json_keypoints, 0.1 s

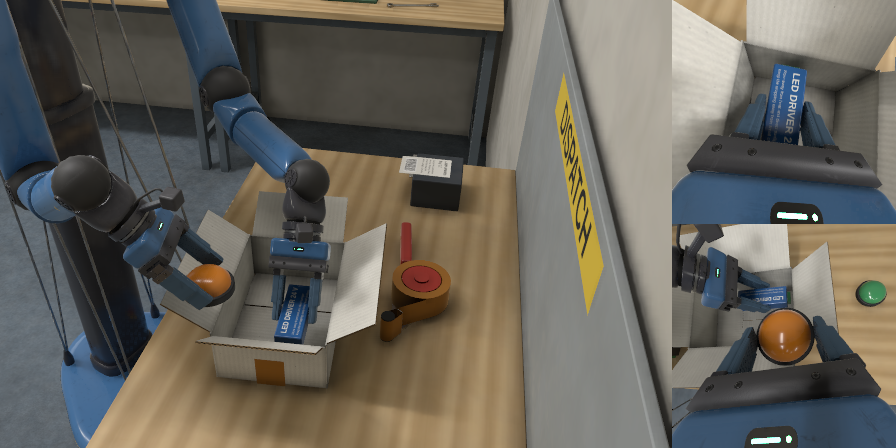R 546 -254 206, 58 33 -74, 50 -87 0, 78. L 629 -150 89, 27 -60 -76, -91 -41 1, 49. Base. Camera 1090 -761 837, -43 68 -59, 85 53 0
{"right": {"points": [476.7, -294.2, 295.5, 521.8, -212.1, 206.0, 570.7, -296.7, 206.4]}, "left": {"points": [596.7, -78.2, 180.2, 597.2, -164.1, 89.6, 660.1, -135.5, 89.1]}, "base": [0.0, 0.0, 0.000]}

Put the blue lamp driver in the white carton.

{"right": {"points": [476.8, -294.0, 295.7, 522.5, -213.0, 206.3, 570.0, -295.1, 206.5]}, "left": {"points": [596.9, -76.7, 151.8, 599.0, -162.1, 61.3, 659.3, -134.4, 60.9]}, "base": [-0.1, 0.1, 0.000]}
